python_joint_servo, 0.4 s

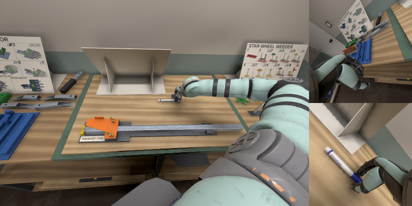R joints 19 87 -36 113 57 -66 97, 439 -453 33, -1 0 -100, 88 -47 -1, 31, tips 12 17 104, 18 61 105, 4 62 105. L joints 22 80 -15 133 79 -95 92, 421 326 146, 0 0 -100, -98 -18 0, 32, tips 13 -17 105, 18 -61 106, 3 -62 106. Torso joints 265. Base. Head -33 44. Camera 113 -46 550, 53 -40 -75, -55 -84 6
right.servo_j([0.339, 1.520, -0.635, 1.973, 0.992, -1.147, 1.686])
right.gripper.move(0.031)
right.move_thumb(0.012, 0.017, 0.104)
right.move_index(0.018, 0.061, 0.105)
right.move_middle(0.004, 0.062, 0.105)
left.servo_j([0.385, 1.394, -0.263, 2.327, 1.384, -1.655, 1.608])
left.gripper.move(0.032)
left.move_thumb(0.013, -0.017, 0.105)
left.move_index(0.018, -0.061, 0.106)
left.move_middle(0.003, -0.062, 0.106)
torso.move(0.265)
base.move(0.000, 0.000, 0.000)
head.move(-0.581, 0.761)

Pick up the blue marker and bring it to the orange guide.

right.servo_j([0.335, 1.513, -0.638, 1.968, 0.980, -1.144, 1.688])
right.gripper.move(0.025)
right.move_thumb(0.013, 0.021, 0.104)
right.move_index(0.018, 0.057, 0.105)
right.move_middle(0.004, 0.058, 0.105)
left.move_middle(0.003, -0.061, 0.106)
head.move(-0.579, 0.760)
